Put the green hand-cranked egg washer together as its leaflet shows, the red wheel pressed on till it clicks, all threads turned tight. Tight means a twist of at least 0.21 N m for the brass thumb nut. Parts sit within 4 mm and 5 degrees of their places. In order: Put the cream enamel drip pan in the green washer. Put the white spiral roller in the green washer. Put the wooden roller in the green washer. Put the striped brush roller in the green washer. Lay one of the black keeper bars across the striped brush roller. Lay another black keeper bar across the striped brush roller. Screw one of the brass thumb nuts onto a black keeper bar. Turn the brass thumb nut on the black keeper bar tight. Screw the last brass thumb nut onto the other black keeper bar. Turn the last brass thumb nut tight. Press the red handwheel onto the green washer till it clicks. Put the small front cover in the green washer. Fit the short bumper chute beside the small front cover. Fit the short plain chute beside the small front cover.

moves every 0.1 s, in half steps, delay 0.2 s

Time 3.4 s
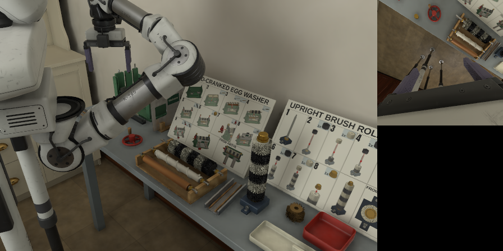C530 R435591499500600500600500496110e496565440

hold
R500494500
R500480500e500482500
R500464500e500464500
R498454500e500454500
R500456500e500456500
R500462500e500458500
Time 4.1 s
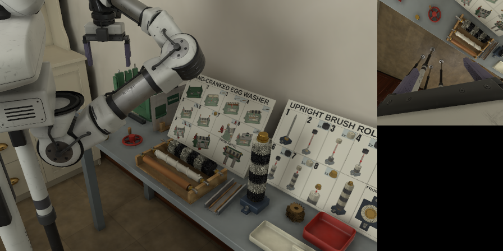C530 R435584499499600500600501496110e496558440

R500474500e502470500
hold
hold
hold
hold
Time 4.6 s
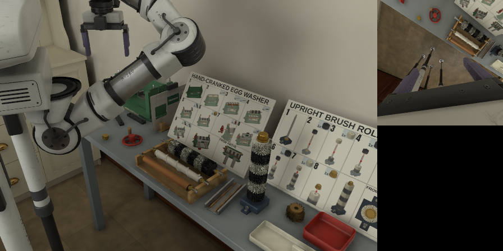C530 R435578499499600500600501496110e497552440

R511504493502500500460
R524512485504500498460
R546524471508500497460
R563534459511500495500
R574540450511500493460
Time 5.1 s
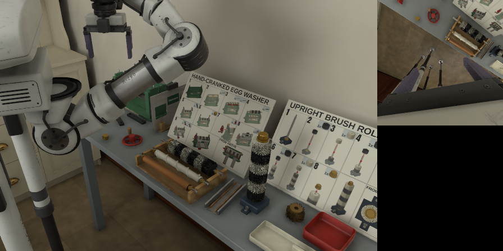C530 R441581496501600504600499496106e500556434

R578542449509500493460e521542392
R581544447507502491473e503524371
R579544447505506491500e489516370
R579542447505508491500e476514374
R581542447503508490500e464508377
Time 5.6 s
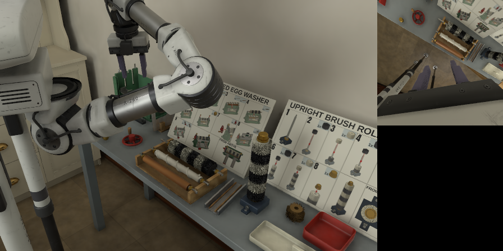C530 R462593482508599512600493494050e504567404

R581544445501510490500e461514389
R579544445501512490500e465528405
R579544445501512490500e456522410
R579544445499512492500e455520420
R579542443497512494500
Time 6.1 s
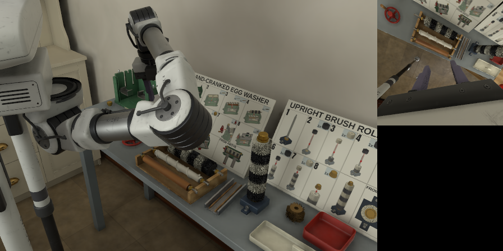C530 R484605467517598513598485484050e494572375

R579544445497514494500
R579546445499514494500
R577544444498514496500
R577544442496514498500
R577546444494514499500
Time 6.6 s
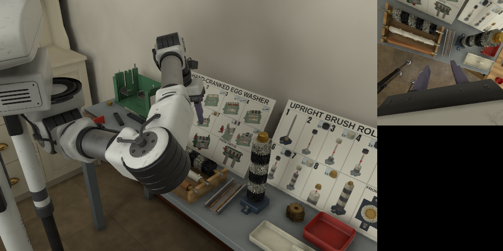C530 R505617452523597509594480473050e485583359

R575548444496514502500
R575546444496514502500
R575546444496516504500
R575548444495516505500
R573548444495516507500
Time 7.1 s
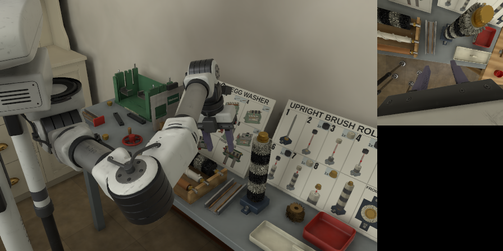C530 R526630437522598502590481461050e480591353

R571548444495516509500
R571550444493516511500
R571550446492516513500
R571550446492516515500
R569552446492516517500e535520532
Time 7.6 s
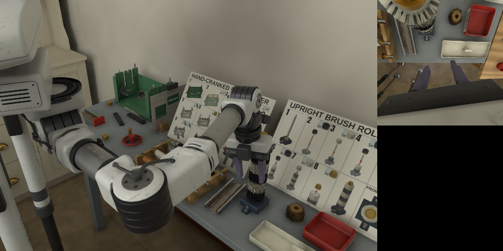C530 R545643421511599494585487449050e482595354

R567552445492516519500
R567554445492518519500
R565554445490518519500
R560556449490518519500
R551554456490516515500
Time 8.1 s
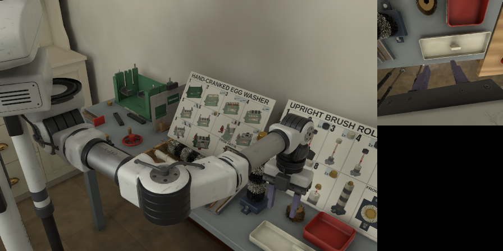C530 R563658406491599486577498437050e492600365

R542550465491514509500
R527536477
R511524489498502500500
R504512498
hold
